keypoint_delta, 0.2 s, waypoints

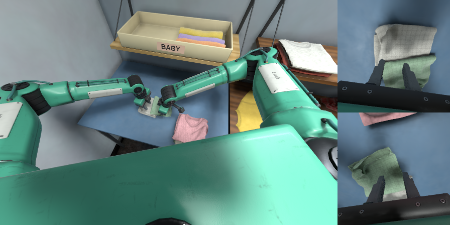R -33 618 371, -17 97 17, -35 10 -93, 38. L -140 618 412, 12 99 7, 41 -11 91, 38. Base. Camera 686, 0 87 50, 100 0 0

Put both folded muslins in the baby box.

R486508509491503491504500487 L492509476489501499502498493 B500500500
